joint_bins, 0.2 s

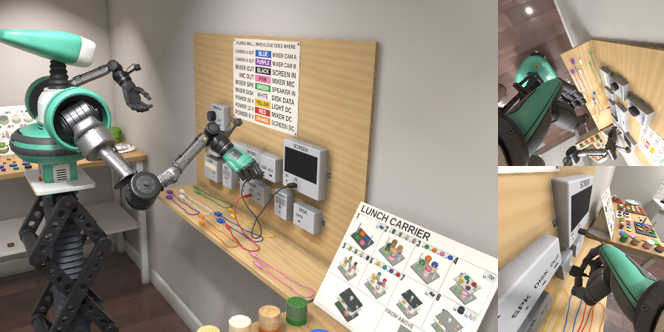R joints 27 39 -17 106 -1 -99 106, 544 -395 220, 52 -2 -85, 5 -100 6, 8, tips 20 31 107, 18 62 108, 7 45 62, -10 43 56, -22 42 51. L joints -21 83 44 120 117 -75 134, 406 254 408, 35 -91 -21, -10 -25 96, 20, tips 15 -29 124, 21 -64 125, 4 -65 125, -12 -65 122, -28 -67 109. Torso joints 390. Base. Camera -319 -1784 737, 49 82 -28, 86 -51 1

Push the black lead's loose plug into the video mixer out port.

133 125 125 120 126 132 128 0 128 123 131 127 132 131 128 128 128 128 129 128 128 128 128 128 127 129 129 128 127 128 54 128 128 128 128 128 128 128 128 128 128 128 128 128 128 128 128 128 128 128
